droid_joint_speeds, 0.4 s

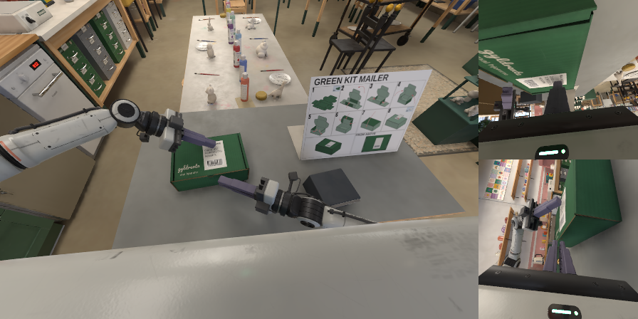R joints 7 46 -59 118 24 3 -86, 357 24 92, 47 87 -12, -6 -11 -99, 6. L joints 68 46 -85 89 119 -46 -63, 503 61 102, 7 -77 -64, 100 9 0, 0. Torso joints 393. Base. Head -5 57. Camera 139 -6 548, 54 -5 -84, -9 -100 0

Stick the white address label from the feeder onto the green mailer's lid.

[0.11, -0.06, -0.08, -0.15, -0.01, 0.05, 0.04, 0.94, -0.01, -0.08, 0.02, -0.17, 0.05, -0.05, -0.11, 1.00, 0.000, 0.000, 0.000, 0.000, 0.00, 0.00]
